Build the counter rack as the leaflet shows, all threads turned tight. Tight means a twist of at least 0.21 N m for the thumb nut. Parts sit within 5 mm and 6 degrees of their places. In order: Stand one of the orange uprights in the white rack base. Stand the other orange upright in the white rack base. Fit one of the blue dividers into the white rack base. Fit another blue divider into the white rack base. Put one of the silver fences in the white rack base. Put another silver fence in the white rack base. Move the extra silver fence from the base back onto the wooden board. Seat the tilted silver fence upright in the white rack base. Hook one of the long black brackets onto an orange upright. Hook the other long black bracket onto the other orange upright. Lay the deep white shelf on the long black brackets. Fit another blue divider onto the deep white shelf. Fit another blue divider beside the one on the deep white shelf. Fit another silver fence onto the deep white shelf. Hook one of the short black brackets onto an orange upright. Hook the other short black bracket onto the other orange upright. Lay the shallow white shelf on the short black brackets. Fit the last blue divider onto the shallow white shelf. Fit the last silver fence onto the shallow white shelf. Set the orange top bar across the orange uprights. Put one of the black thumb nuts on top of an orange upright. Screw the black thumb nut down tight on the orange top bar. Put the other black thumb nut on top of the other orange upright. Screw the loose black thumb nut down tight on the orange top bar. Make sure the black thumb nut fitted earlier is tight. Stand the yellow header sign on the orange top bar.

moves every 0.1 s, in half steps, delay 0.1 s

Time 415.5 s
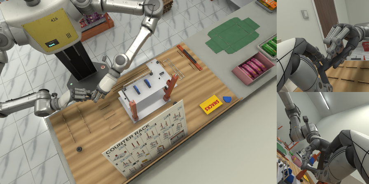C569 R428684315585551512546417530011t515531634i516570636m507547580r489543571e287683297 L437688316449581471525546585045t513483634i525421636m506422635r489454560e516643424

Rt501504500i501494500 Lt501478496
Ri501494500 Lt501478496
Rt500504500i500494500 Lt501478496
Rt500504500i500494500 Lt501478496m500509497
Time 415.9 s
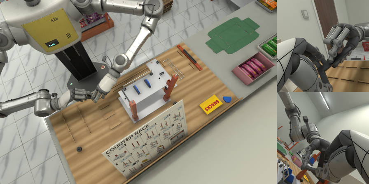C569 R428684315585551512546417530003t516536634i517563636m507547580r489543571e287683297 L437688316449581471525546585045t513483634i525421636m506422635r489454560e516643424

Rt501504500i501494499 Lt501478496
Rt500504500i500499499 Lt501478496
Rt501508498i502490497 Lt501478496
Rt502520492i504477491m500500497r500500497 Lt501478496
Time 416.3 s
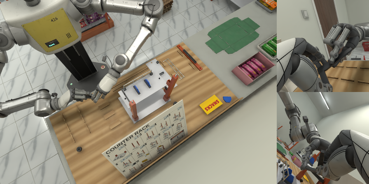C569 R428684315585551512546417530000t517539635i518559636m507547580r489543571e287683297 L437688316449581471525546585045t513483634i525421636m507422635r489454560e515643424

Rt504530486i507466483 Lt501478496
Rt504531484i507466481m500500496r500500497 Lt501478496
Rt504532484i507466481m500500497r500500497 Lt501478496
Rt504532485i507466482m500500497r500500497 Lt501478496
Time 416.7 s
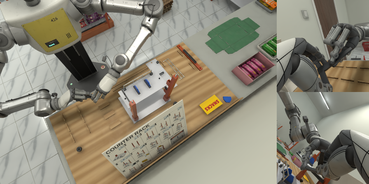C569 R428684315585551512546417530000t517541634i518557636m507547577r489543568e287683297 L437688316449581471525546585045t513483634i525421636m507422635r489454560e515643424

Rt504532485m500500497r500500497 Lt501478496
Rt504532485m500500497r500501497 Lt501478496
Rt504532484m500500497r500501497 Lt501478496
Rt504533484m500500497r500501497 Lt500485498i500507499m500506499
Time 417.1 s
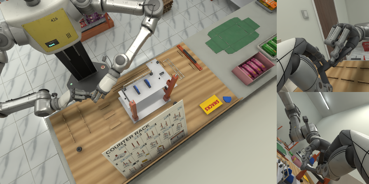C569 R428684315585551512546416530000t517541634i518556636m507547573r489544564e287683297 L437688316449581471525546585045t513483634i525421636m507422635r489454560e515643424

Rt504533484m500500497r500501498 Lt500497500i500502500m500501500
Rt504532484m500501497 Lt500501500i500499500m500499500
Rt504532484r500502499
Rt504532484 Lt500501500i500499500m500499500
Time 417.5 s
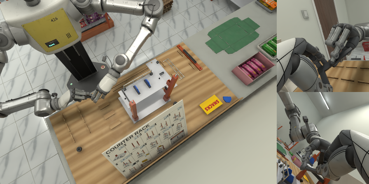C569 R428684315585551512546416530000t517541634i518556636m507547569r489545561e287683297 L437688316449581471525546585047t513484634i526421636m507421636r489454560e515643424

Rt504532485 Li500499500m500499500
Rt504532485 Lt499504500i500496500m500496500
Rt504532485 Li500492500m500492500r500502504
Rt504532485 Lt500502500i500494500r500503507
